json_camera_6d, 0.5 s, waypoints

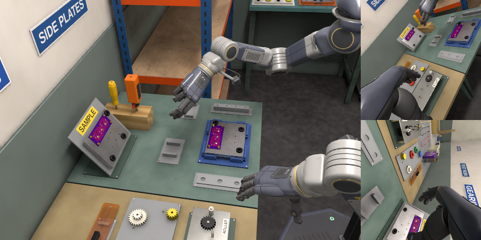R -9 -46 1103, -66 48 58, -21 62 -75, 72, tips 15 5 124, 24 92 125, 6 93 125, -9 41 66, -21 39 59. L 199 182 729, 5 77 63, 75 39 -54, 96, tips 15 12 123, 21 -106 124, 4 -106 125, -13 -107 122, -28 -104 102. Base. Camera 864, -6 -77 -63
{"right": {"position": [-0.009, -0.046, 1.103], "rotation": [0.721, 0.617, 0.314, -0.207, 0.625, -0.753], "gripper": 0.072, "thumb": [0.015, 0.005, 0.124], "index": [0.024, 0.092, 0.125], "middle": [0.006, 0.093, 0.125], "ring": [-0.009, 0.041, 0.066], "little": [-0.021, 0.039, 0.059]}, "left": {"position": [0.199, 0.182, 0.729], "rotation": [0.661, -0.502, 0.557, 0.748, 0.388, -0.538], "gripper": 0.096, "thumb": [0.015, 0.012, 0.123], "index": [0.021, -0.106, 0.124], "middle": [0.004, -0.106, 0.125], "ring": [-0.013, -0.107, 0.122], "little": [-0.028, -0.104, 0.102]}, "base": [0.000, 0.000, 0.000]}

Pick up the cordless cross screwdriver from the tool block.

{"right": {"position": [-0.094, -0.172, 1.169], "rotation": [0.721, 0.618, 0.314, -0.207, 0.624, -0.753], "gripper": 0.066, "thumb": [0.015, 0.007, 0.124], "index": [0.024, 0.088, 0.125], "middle": [0.006, 0.087, 0.125], "ring": [-0.009, 0.041, 0.066], "little": [-0.021, 0.039, 0.059]}, "left": {"position": [0.199, 0.181, 0.729], "rotation": [0.661, -0.503, 0.557, 0.748, 0.387, -0.539], "gripper": 0.096, "thumb": [0.015, 0.012, 0.123], "index": [0.021, -0.106, 0.124], "middle": [0.004, -0.106, 0.125], "ring": [-0.013, -0.107, 0.122], "little": [-0.028, -0.104, 0.102]}, "base": [0.000, 0.000, 0.000]}
